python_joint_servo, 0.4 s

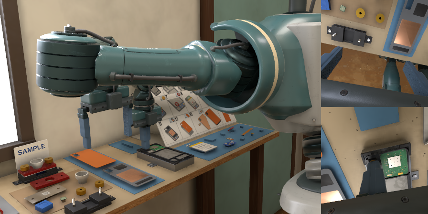R joints 86 -6 -100 67 -90 80 -106, 459 96 42, 0 0 -100, -1 -100 0, 0. L joints 127 79 -122 129 -83 89 -132, 333 321 154, 1 0 -100, 0 -100 0, 110. Torso joints 355. Base. Camera -340 779 415, 71 -67 -23, -69 -72 -4
right.servo_j([1.498, -0.097, -1.742, 1.171, -1.575, 1.393, -1.855])
right.gripper.move(0.000)
left.servo_j([2.210, 1.380, -2.135, 2.244, -1.443, 1.549, -2.311])
left.gripper.move(0.110)
torso.move(0.355)
base.move(0.000, 0.000, 0.000)

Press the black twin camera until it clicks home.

right.servo_j([1.536, 0.043, -1.740, 1.404, -1.573, 1.401, -1.757])
left.servo_j([2.213, 1.379, -2.132, 2.244, -1.439, 1.553, -2.310])
torso.move(0.354)
